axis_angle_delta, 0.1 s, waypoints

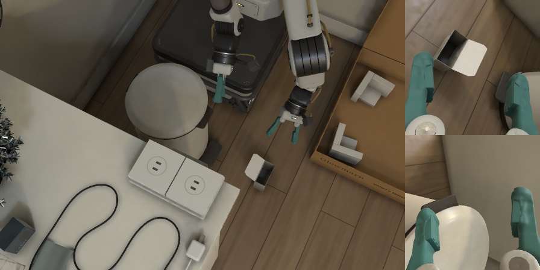R 372 153 461, 76 24 -61, 59 15 80, 72. L 315 350 245, 76 0 -66, 27 -91 31, 72. Camera 849 380 1546, -30 -18 -93, -46 89 -2

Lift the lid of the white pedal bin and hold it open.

right position: -0.1 0.0 -2.9; rotation: 0.03 0.91 0.40 0.6
left position: 0.0 0.0 -2.9; rotation: 0.59 0.81 -0.02 0.1
